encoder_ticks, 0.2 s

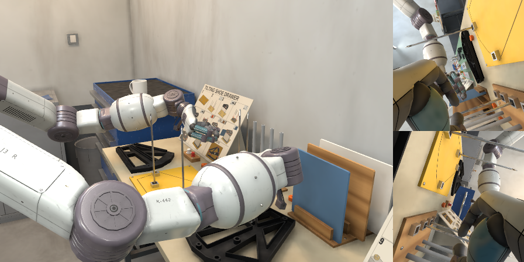R joints 75 33 -44 62 125 -66 -159, 915 -151 124, 72 62 -33, -65 76 1, 5, tips 24 40 133, 27 76 136, 8 54 93. L joints 70 27 -35 74 109 -63 -146, 888 54 158, 72 -61 -32, 65 76 -1, 5, tips 24 -40 133, 26 -76 136, 9 -54 92. Torso joints 465. Base. Camera 330 -981 547, 40 87 -30, 91 -42 -1
2907,2427,1548,2748,3470,1295,235,5,24,40,133,27,76,136,8,54,93,2841,2357,1654,2891,3292,1334,391,5,24,-40,133,26,-76,136,9,-54,92,465,0,0,2048

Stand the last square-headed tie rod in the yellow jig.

2906,2422,1547,2747,3465,1301,235,5,24,40,133,27,77,135,8,54,92,2856,2318,1630,2837,3283,1356,363,5,24,-40,133,26,-76,136,9,-54,92,465,0,0,2048
